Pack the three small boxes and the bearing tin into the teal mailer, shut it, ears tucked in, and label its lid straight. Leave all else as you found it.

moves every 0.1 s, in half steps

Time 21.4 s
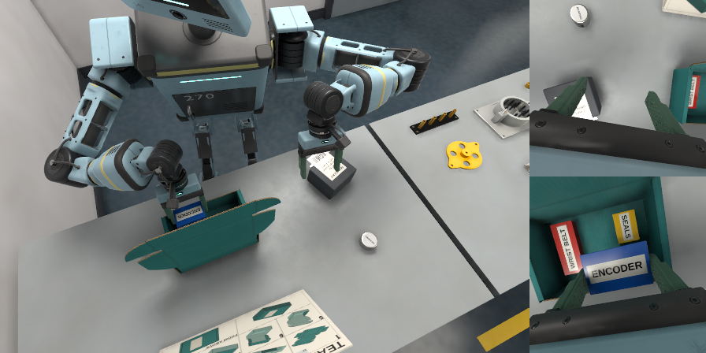C560 R447702330512595470408500462084e368675355 L543680352509593464403500476088e600640413

L597534479498504499500
R497500501500500500500 L597532479498504499500
L598532478498504499500
L595532478500504500500
L595534478500504500500
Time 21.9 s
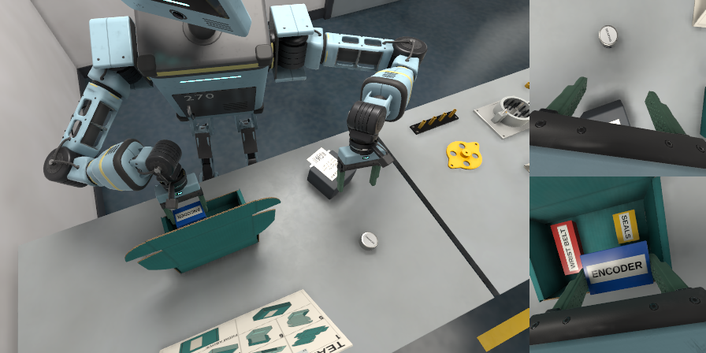C560 R447702330513595470408500461084e367675355 L570689346507593463402499480088e605645431

L593536474498506499500
L578546461498506499500
L558554448498506499500
L523558435498506499500
L490556433498506499500
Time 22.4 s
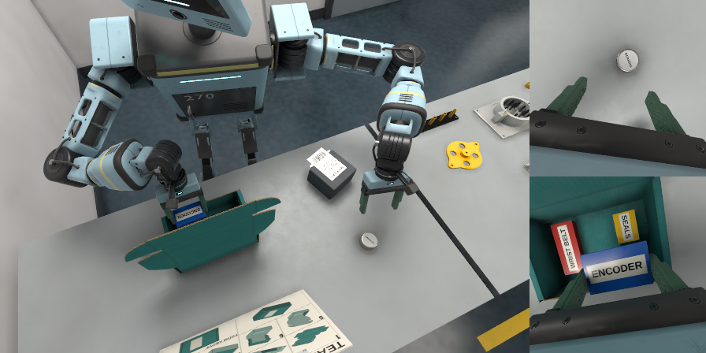C560 R447702330512595470408500461084e367675355 L585701335505592462401500485088e605649429

L477542445
L479526464498502499500
L485512483e495496479
Le499492494
hold
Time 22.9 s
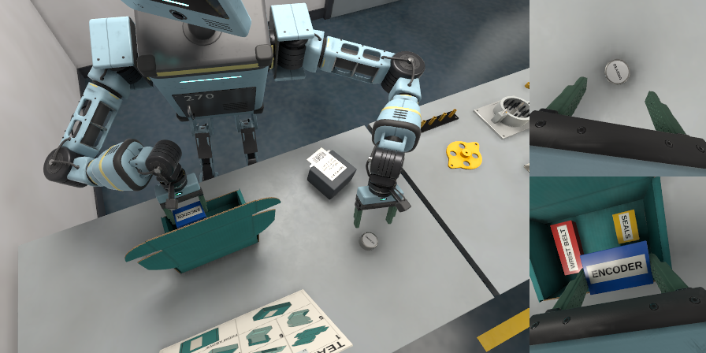C560 R447702330512595470408500461084e367675355 L581708326505592461401500487088e603650420

hold
hold
hold
L498500499
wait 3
R500520500 L503520492
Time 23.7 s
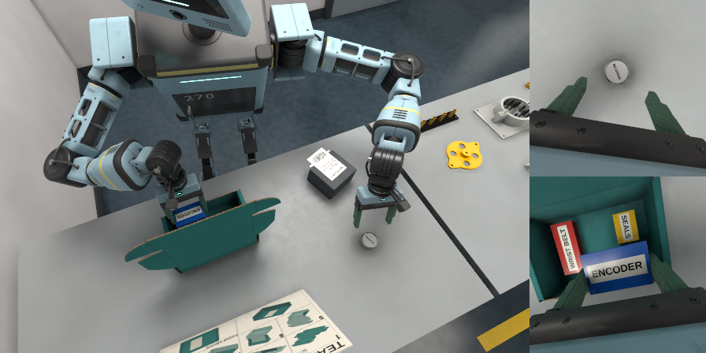C560 R447703330513594470408500461084e367675355 L581708326505592461401500487088e603650420

R500540500 L505540482
R500552500 L505548479
R500554500 L505544482
R499556502 L504544483
R499552502 L503540485
